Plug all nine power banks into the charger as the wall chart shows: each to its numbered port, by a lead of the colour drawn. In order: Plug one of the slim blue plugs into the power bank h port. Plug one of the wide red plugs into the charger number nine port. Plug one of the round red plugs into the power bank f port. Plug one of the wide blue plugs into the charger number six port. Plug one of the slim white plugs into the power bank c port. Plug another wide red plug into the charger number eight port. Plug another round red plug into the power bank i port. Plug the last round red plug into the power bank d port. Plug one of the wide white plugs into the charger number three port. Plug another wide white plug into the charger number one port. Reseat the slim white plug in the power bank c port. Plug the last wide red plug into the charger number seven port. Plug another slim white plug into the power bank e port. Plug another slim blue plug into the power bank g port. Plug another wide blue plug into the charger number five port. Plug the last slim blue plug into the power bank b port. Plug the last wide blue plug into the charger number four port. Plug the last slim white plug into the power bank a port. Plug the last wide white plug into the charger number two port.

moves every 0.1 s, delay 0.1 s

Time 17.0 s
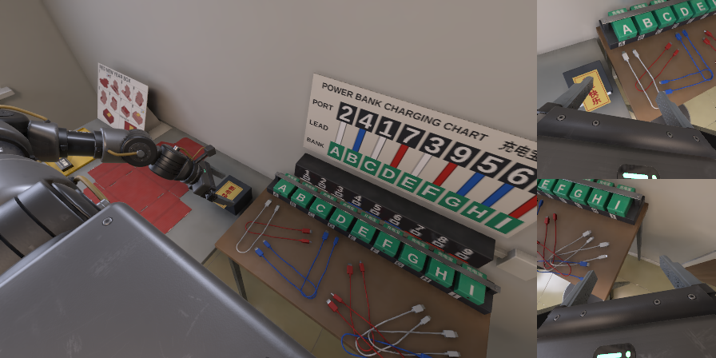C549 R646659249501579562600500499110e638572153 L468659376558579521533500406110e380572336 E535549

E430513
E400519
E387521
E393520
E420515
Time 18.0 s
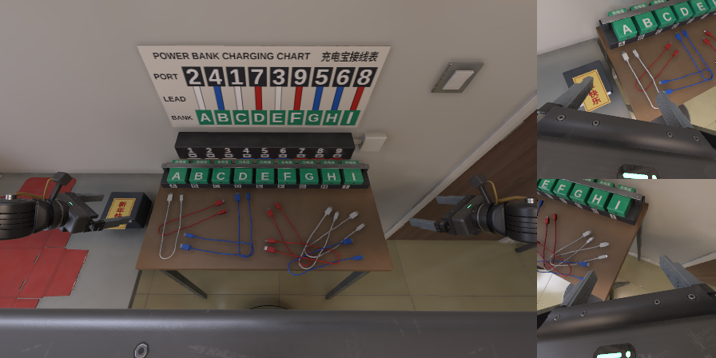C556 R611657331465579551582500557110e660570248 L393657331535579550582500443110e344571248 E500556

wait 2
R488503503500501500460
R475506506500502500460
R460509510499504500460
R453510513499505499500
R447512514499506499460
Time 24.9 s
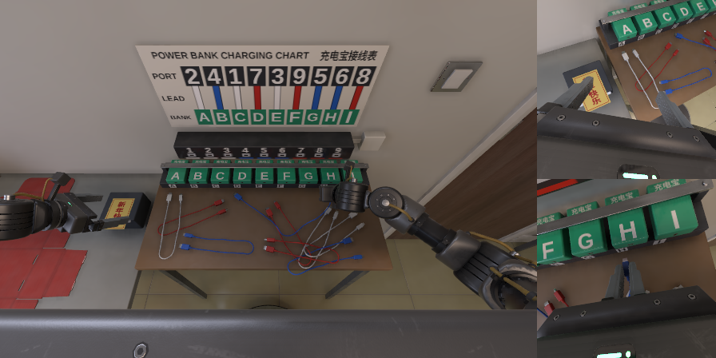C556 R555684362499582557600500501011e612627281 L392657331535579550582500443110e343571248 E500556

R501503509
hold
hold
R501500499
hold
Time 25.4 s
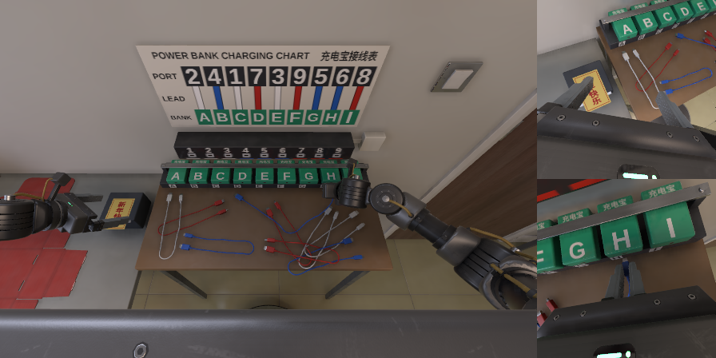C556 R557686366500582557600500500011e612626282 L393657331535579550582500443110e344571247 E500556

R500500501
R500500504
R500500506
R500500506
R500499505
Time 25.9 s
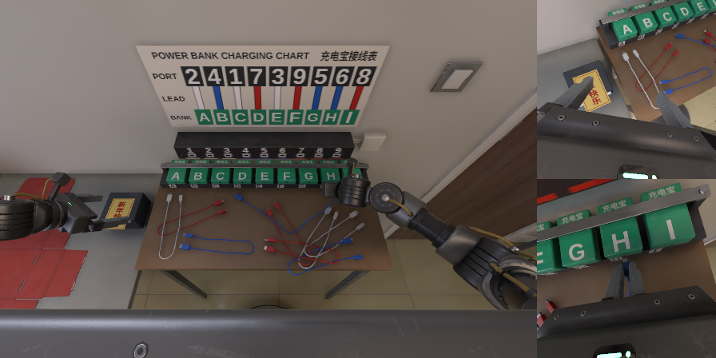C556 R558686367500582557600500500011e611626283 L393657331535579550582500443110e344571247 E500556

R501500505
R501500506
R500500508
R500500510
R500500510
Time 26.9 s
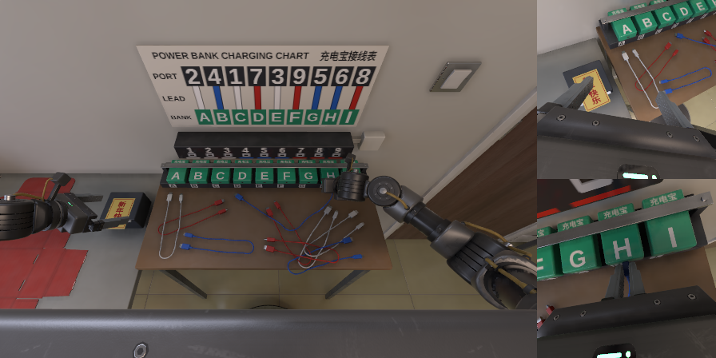C556 R558686371500583556600500501011e609626286 L393657331535579551582500443110e344571248 E500556

hold
hold
hold
R500500497499500500516 L503501489500500500460
R500499496 L505503478500500500460
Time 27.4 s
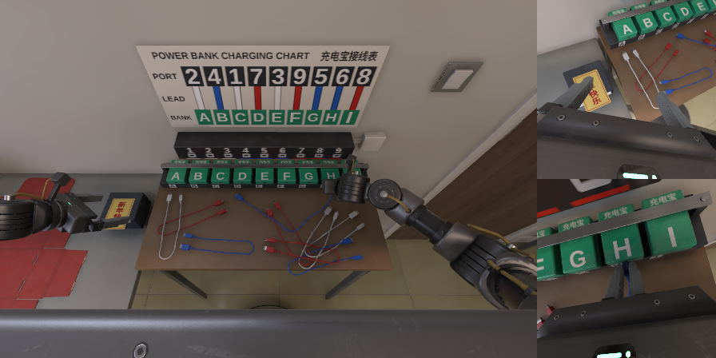C556 R558686369500582557600500500011e610626284 L393657331535579550582500443110e344571247 E500556

R501495491 L508505464500500500460
R503489487500499500500 L509505456500500500460
R510484481500497500500 L510505452500500500460
R517481478501494500500e526492483 L510506454500500500460
R529480475501490500500e538483479 L508505461500500500465
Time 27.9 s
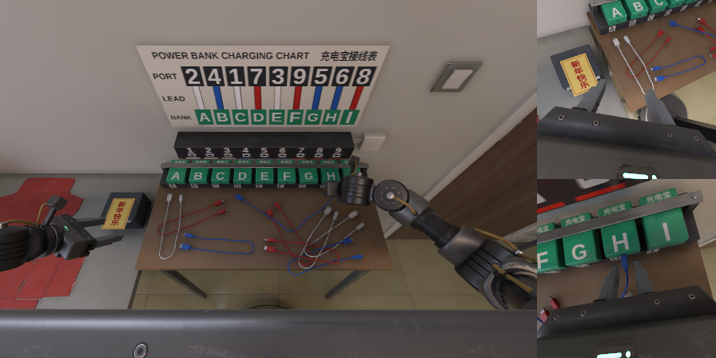C556 R560681364498582557600500503027e616626279 L397660312535579550582500443054e342558245 E500556

R538479474501488500500e547475476 L507504469
R545479472501486500500 L504502482
R546479472501485500500 L502501492
R547479472501484500500
R545480473501485501500
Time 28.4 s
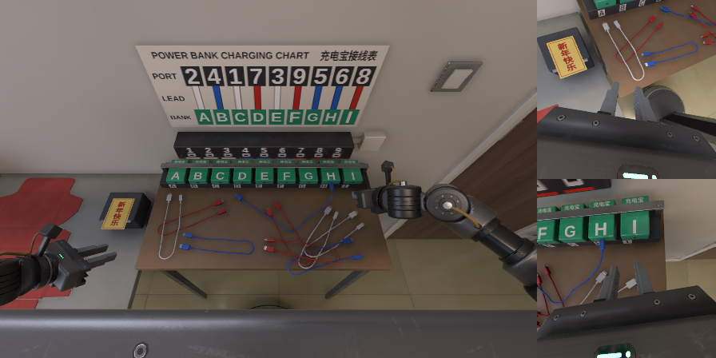C556 R577672352488581557598500522027e635614269 L399661302535579550582500443027e342556245 E500556

R546479473501485501500
R546478473501485501500
R545479473502485501500
R544480474502485501500
R537483478501488501500
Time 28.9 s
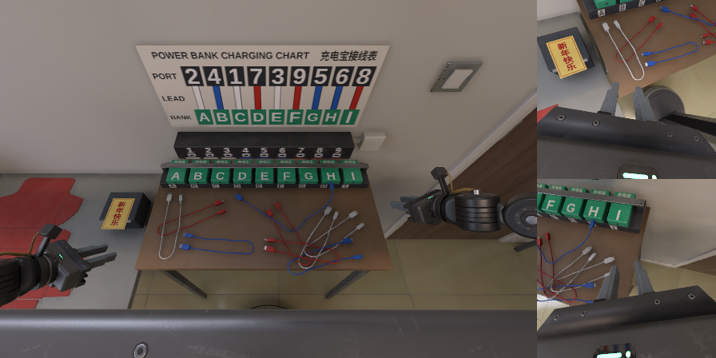C556 R601661337471579553588500548027e657582251 L399661302535579550582500443027e342556245 E500556

R529486483501490500500
R516492491
R507497497500498500500
hold
hold
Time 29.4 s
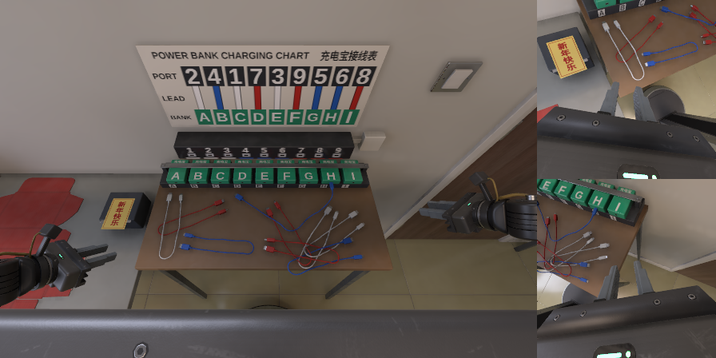C556 R611656332465579551582500557027e660570248 L399661302535579550582500443027e342556245 E500556

hold
B500500495
B500500484
B500500467
R501500499 L501500501 B500500450
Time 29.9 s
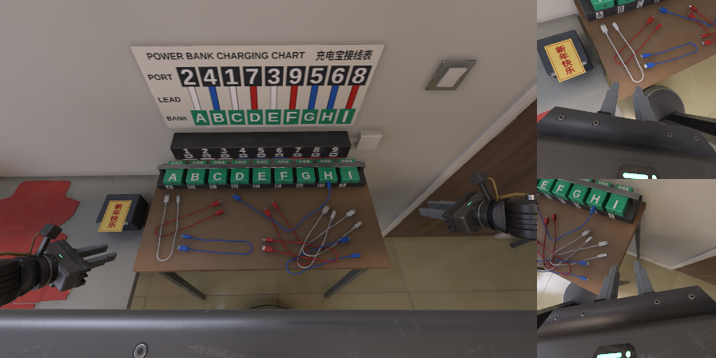C556 R611656332465579550582500557027e660570250 L399661302535579550582500443027e342556243 E500556

R502500499 B500500437
L502499501 B500500430
R502501499 B500500429
B500500432
B500500440
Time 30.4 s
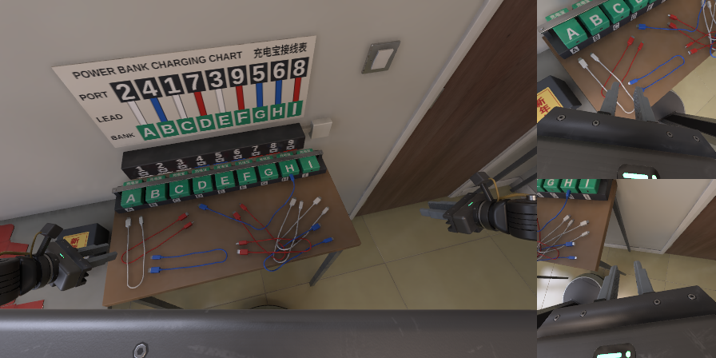C556 R611656331465579550582500557027e660569248 L399661302535579550582500443027e342556245 E500556

R499499500 B500500454
B500500470
hold
R498500501 L498500499
hold
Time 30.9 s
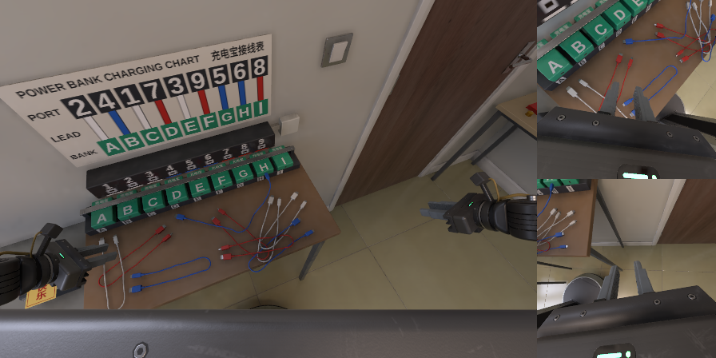C556 R611656331465579550582500557027e660569248 L399661302535579550582500443027e342556245 E500556

hold
hold
L501500500
hold
hold
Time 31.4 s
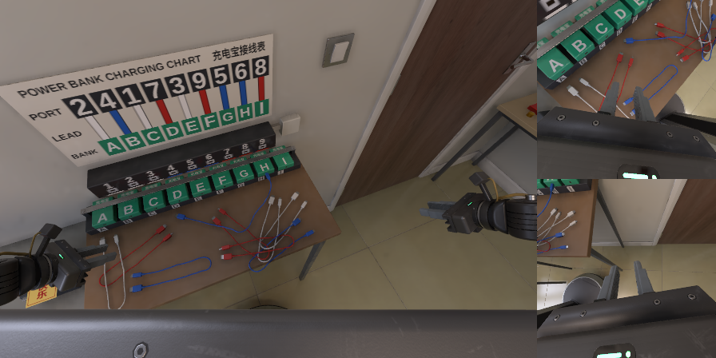C556 R611656332465579550582500557027e660570248 L399661302535579550582500443027e342556245 E500556

hold
L502508508501501500500
L504516516501503499500
L506525526502504498500
L507530532502505498500
L508534534502506498500
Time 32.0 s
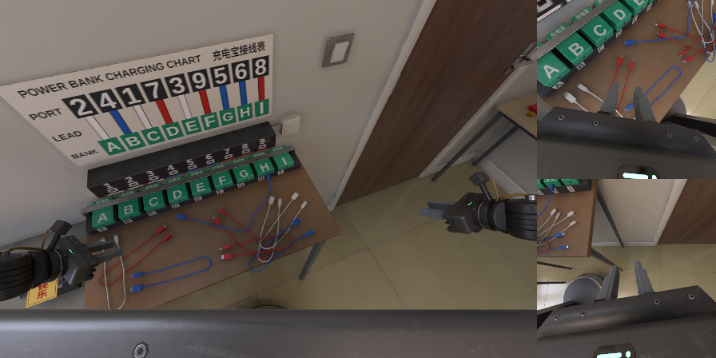C556 R611656332465579550582500557027e660570248 L400668309538577550580500439027e343571243 E500556

L508533534502506498500
L507529529502505498500
L506523522502504499500
L504513512
hold
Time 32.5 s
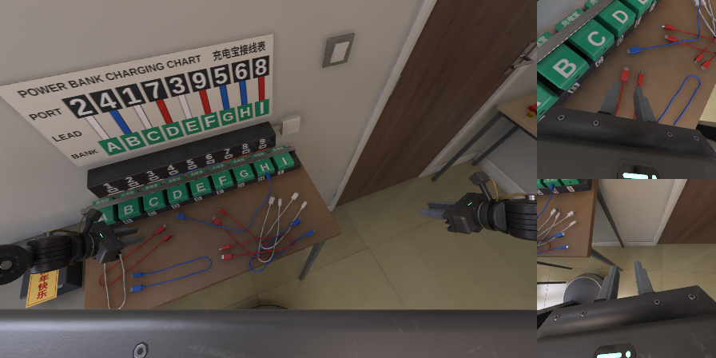C556 R611656331465579550582500557027e660570248 L404682323545574549574500433027e350591245 E500556

hold
hold
hold
hold
L503506503
L507512507
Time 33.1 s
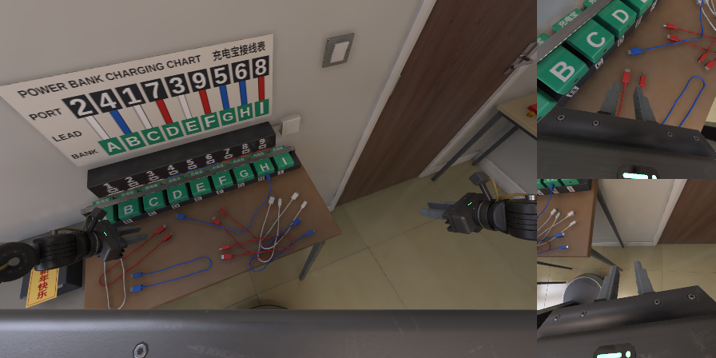C556 R611656332465579550582500557027e660570248 L404682323545574550574500433027e350592245 E500556

L511518511
L513519514
L512517512
L509513510
L504508505500500500500
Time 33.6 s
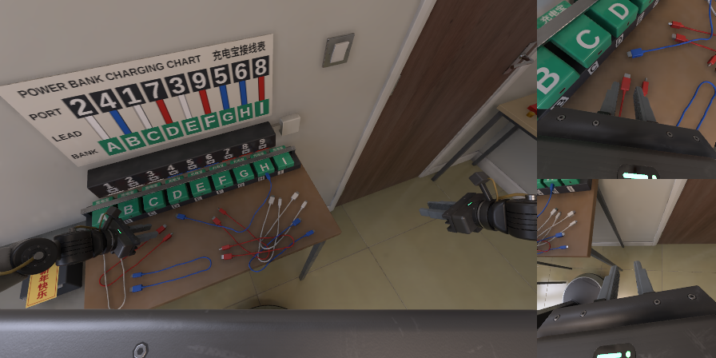C556 R611656331465579550582500557027e660570248 L409691329545574549574500433027e356603249 E500556

hold
hold
hold
L502502501
L503505503500499500500
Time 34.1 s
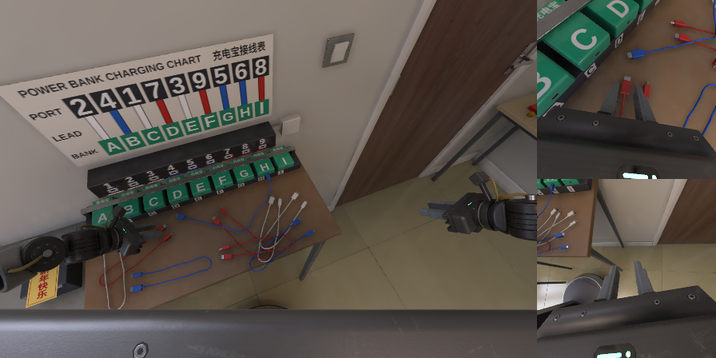C556 R611656332465579550582500557027e660570248 L410692330545574550574500432027e356603249 E500556

L504507505500498500500
L503506504
L502504503
hold
L501500500
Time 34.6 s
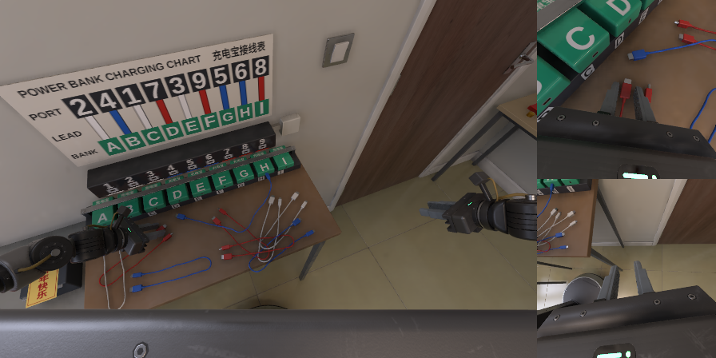C556 R611656332465579550582500557027e660570248 L411695331544574550575500434027e358607250 E500556

L500499500500500500473
hold
hold
hold
hold
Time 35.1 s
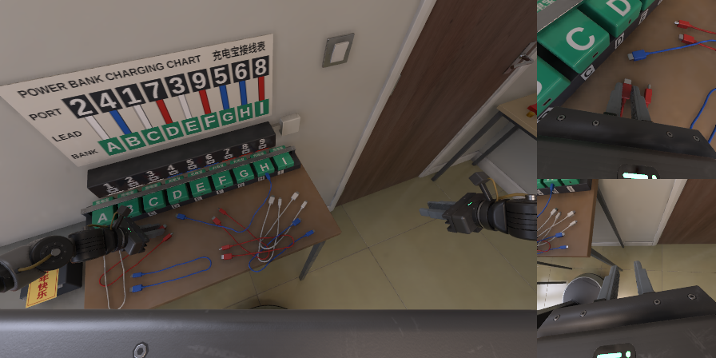C556 R611656332465579550582500557027e660570248 L411695331544574550575500434016e358606250 E500556

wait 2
L498494496
L495488493
L493481491
L495478492500498500500
L505477498500495500500
L517480506500492500500
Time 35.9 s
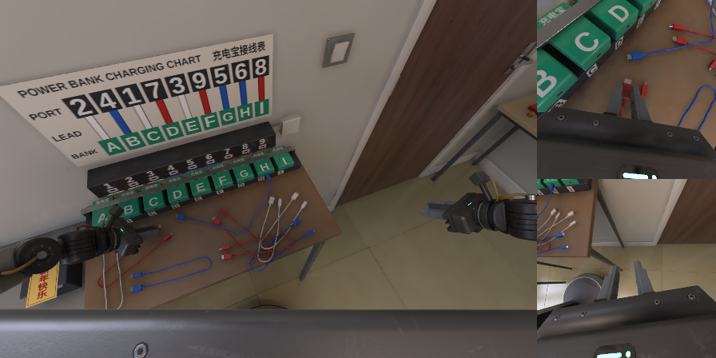C556 R611656332465579550582500557027e660570248 L409687328543574551576500435016e354599247 E500556

L532482516500489500500
L543483523500486500500
L549483526500484499500
L549482526500484500500e529535521
L547482525500484500500e533535525
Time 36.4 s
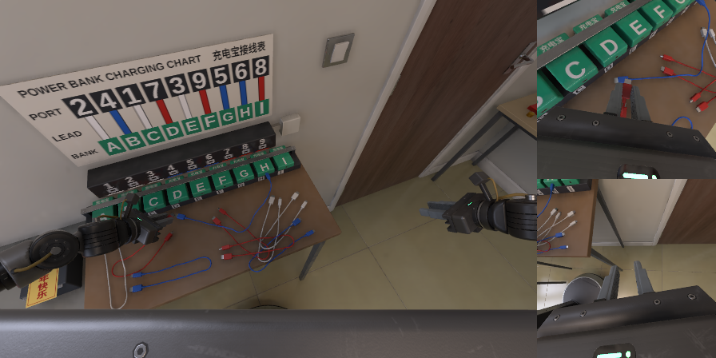C556 R611656331465579550582500557027e660570248 L427679337532574559588500453016e363612253 E500556

L547481525500484500500
L547481526500484500500
L546480526500484500500
L547480526500484500500
L547480525500484500500
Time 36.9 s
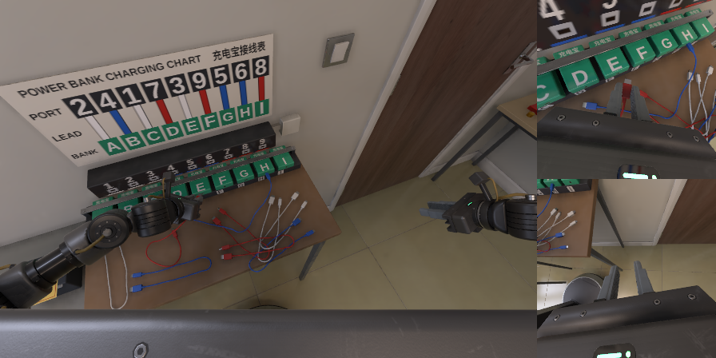C556 R611656331465579550582500557027e660570248 L448670349517574565597500475016e379625264 E500556

L546480525500484501500
L546479525500484501500
L546479526500484500500
L547480526500484500500
L546483525500485500500
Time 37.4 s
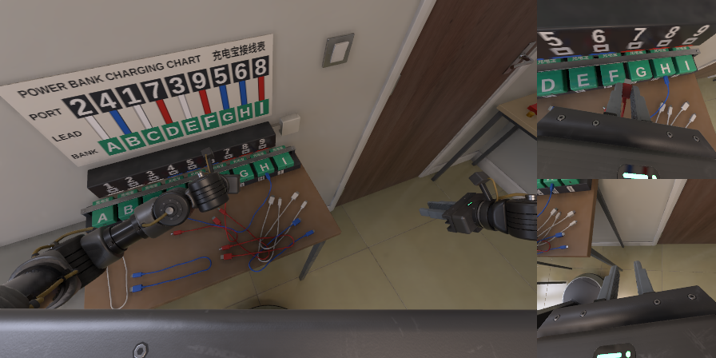C556 R611656331465579550582500557027e660570248 L473659363496574567600500505016e409628293 E500556

L547486525500485500500
L546493526500485500500
L545499526500485500500
L536505526500488500500
L525508524500491500500
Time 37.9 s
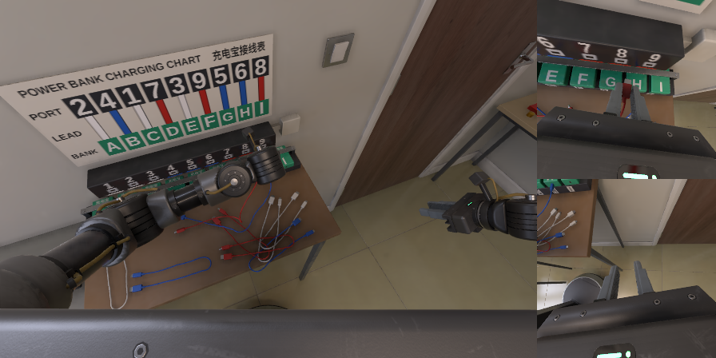C556 R611656332465579550582500557027e660570248 L493655374481574564596500528016e433622307 E500556

L510508521500495499500
L501505516
L497503509
hold
hold
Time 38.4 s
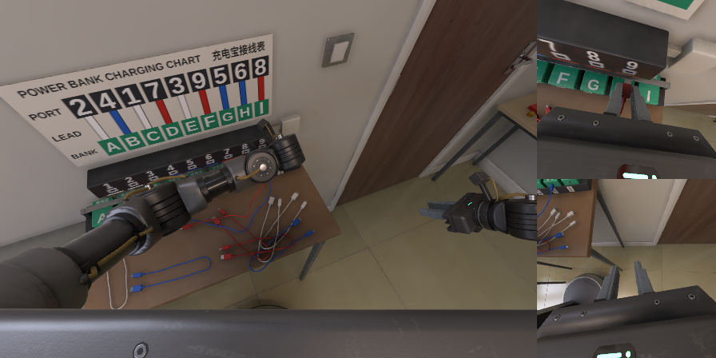C556 R611656332465579550582500557027e660570248 L499658384476574562593500537016e445618310 E500556

hold
hold
hold
hold
hold
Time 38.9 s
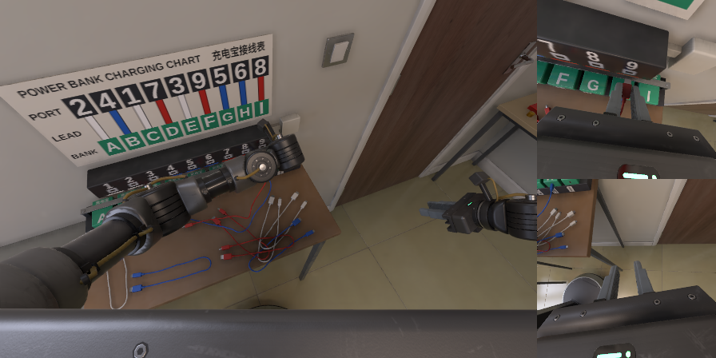C556 R611656331465579550582500557027e660570248 L499658383476574562593500537016e445618310 E500556

hold
hold
hold
hold
hold
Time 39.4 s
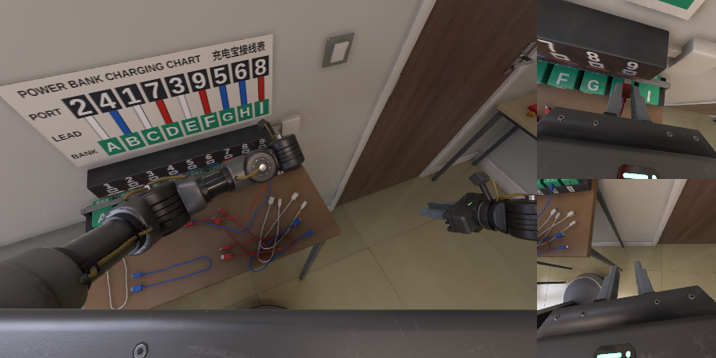C556 R611656331465579550582500557027e660570248 L499658383476574562593500537016e445618310 E500556

L499500501
L498500505501500501500
L497500508502499501500
L498500509
L498500507
L498499505
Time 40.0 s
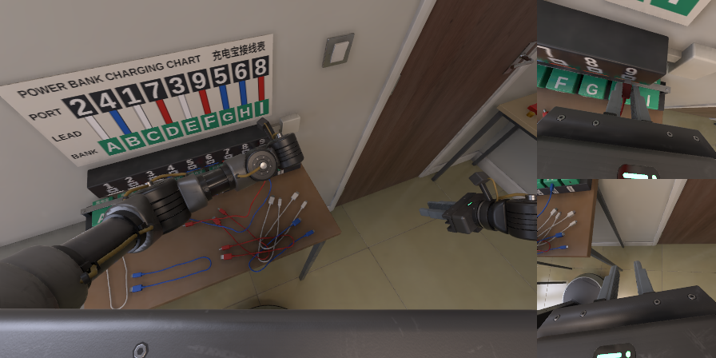C556 R611656331465579550582500557027e660570248 L498658386474573563593500537016e445616311 E500556

L497499505
L496500507
L496500509
L496500510
L496500510
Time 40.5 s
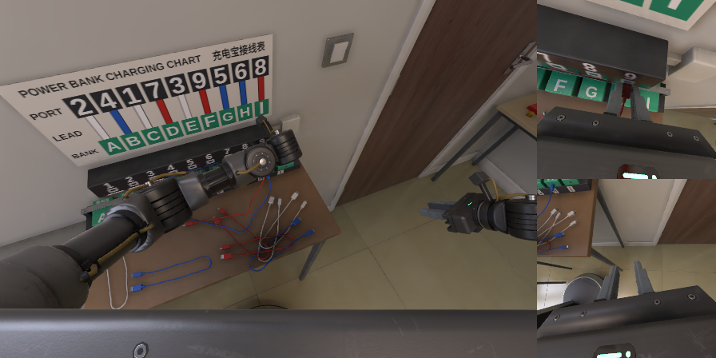C556 R611656332465579551582500557027e660570249 L497658389475574563593501537016e446616312 E500556

hold
hold
L499500502
L500500498
L501500497
hold
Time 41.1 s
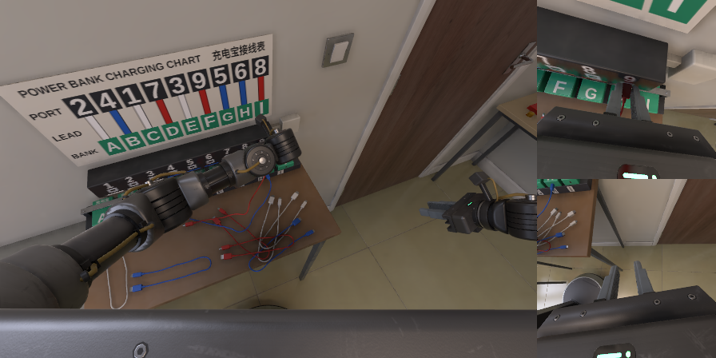C556 R611656332465579550582500557027e660570248 L497658389474573563593500537016e446616312 E500556

hold
hold
L500500498500500500515
L500500498499501500511
hold
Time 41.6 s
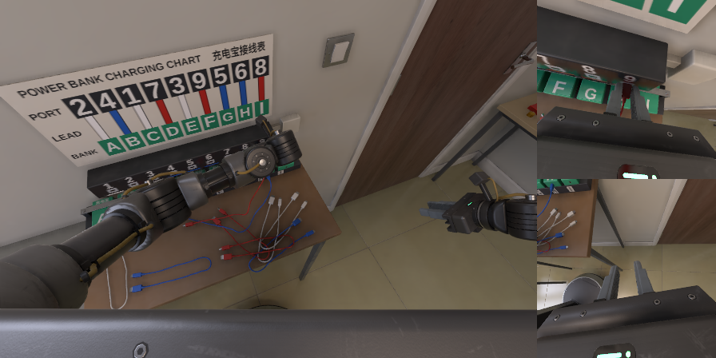C556 R611656331465579550582500557027e660570248 L497658389474573564593500537016e445616312 E500556

hold
hold
hold
L501497497
L502492491
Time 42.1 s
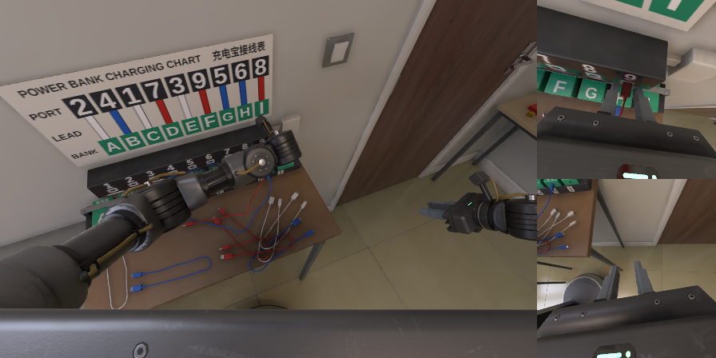C556 R611656332465579550582500557027e660570248 L497658388475573563593500536027e445616312 E500556

L500489482
L494489472499501499500
L485492463498503499500
L474497457497505499500
L467502453496506499500
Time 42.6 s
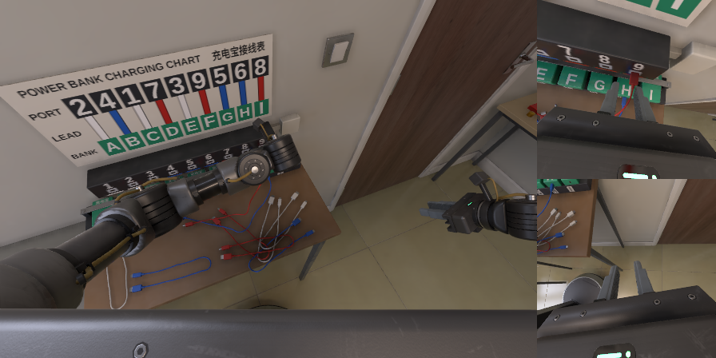C556 R611656332465579550582500557027e660570248 L494654376478575563594500534027e434621307 E500556

L464504452495506499500
L461504453495506499500e457523463
L458504457495505499500
L454504461495505499500
L451504464495506500500
